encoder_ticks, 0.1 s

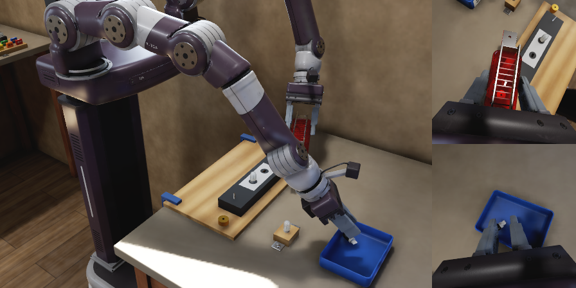R joints -7 83 6 54 85 16 74, 688 -44 70, 53 35 -77, 56 -83 1, 25. L joints 17 28 61 72 68 36 34, 447 181 122, 20 -51 -84, -92 -39 2, 55. Torso joints 763. Base. Camera 903 -773 723, -52 67 -53, 80 60 -3
1964,2989,2112,2657,3012,2235,2889,25,2243,2366,2739,2872,2818,2460,2439,55,763,0,0,2048

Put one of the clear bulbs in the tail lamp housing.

1996,2865,2212,2756,3029,2294,2736,27,2243,2364,2740,2873,2818,2460,2438,44,763,0,0,2048
